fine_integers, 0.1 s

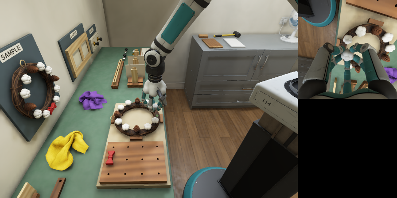R 408 -363 147, 0 1 -100, 45 -89 -1, 29, tips 0 -23 146, 22 -7 146, 13 19 146, -13 18 146, -21 -7 146. Base. Camera 657 154 649, -31 -72 -62, -92 40 -1
40839,-36311,14743,-30501,-7206,-59,2919,0,-2287,14626,2213,-728,14587,1279,1898,14616,-1294,1782,14568,-2140,-654,14632,0,0,0

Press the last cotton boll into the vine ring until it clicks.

38993,-40966,14442,-30551,-7214,1,1417,0,-466,13666,-85,142,13105,-234,-250,13163,74,-151,13147,395,94,13089,11,-7,0
